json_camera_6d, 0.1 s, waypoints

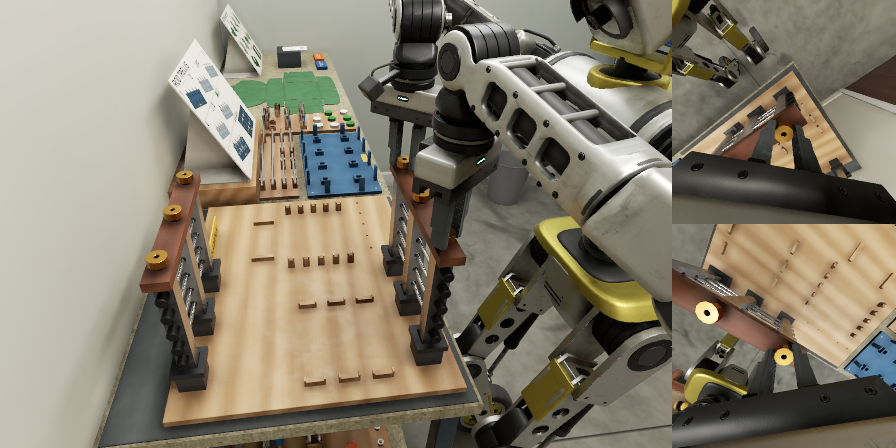R 111 -105 705, 0 82 57, -80 -34 49, 24. L 138 11 540, 1 82 57, -68 42 -60, 24. Base. Camera 1419, -1 -82 -57
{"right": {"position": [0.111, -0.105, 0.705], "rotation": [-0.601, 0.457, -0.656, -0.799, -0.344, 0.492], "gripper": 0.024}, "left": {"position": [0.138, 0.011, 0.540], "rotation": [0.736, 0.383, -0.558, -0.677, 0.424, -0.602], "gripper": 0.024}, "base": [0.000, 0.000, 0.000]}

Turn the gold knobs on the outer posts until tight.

{"right": {"position": [0.111, -0.105, 0.704], "rotation": [-0.797, 0.347, -0.494, -0.604, -0.456, 0.654], "gripper": 0.016}, "left": {"position": [0.138, 0.010, 0.540], "rotation": [0.737, 0.380, -0.560, -0.676, 0.423, -0.603], "gripper": 0.034}, "base": [0.000, 0.000, 0.000]}
